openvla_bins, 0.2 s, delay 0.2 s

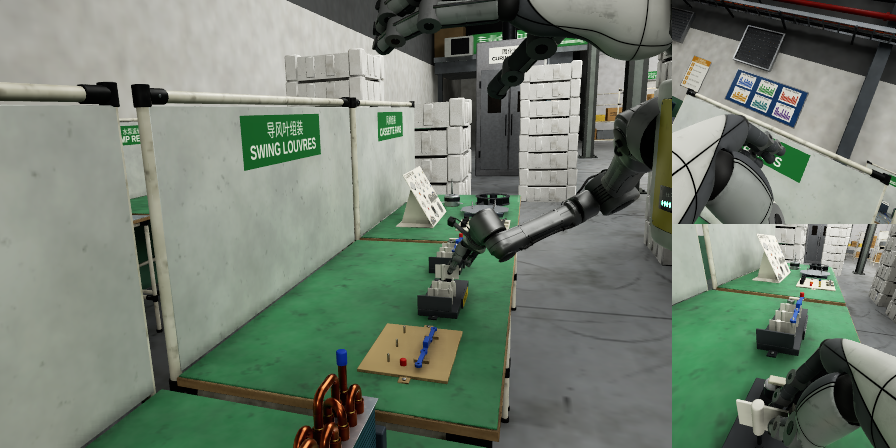R 354 138 1529, -41 82 41, 42 -22 88, 0, tips 17 42 134, 26 56 136, 6 58 135, -11 46 60. L 93 -143 407, -52 19 83, 84 27 47, 104, tips 9 10 133, 25 -112 135, 6 -113 135, -11 -113 131. Base. Camera 557, -5 -98 -21

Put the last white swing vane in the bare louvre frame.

128 128 128 128 128 128 1 128 128 128 128 128 128 128 128 128 128 128 128 128 128 128 128 128 128 255 128 128 128 128 128 128 128 128 128 128 128 128 128 128 128
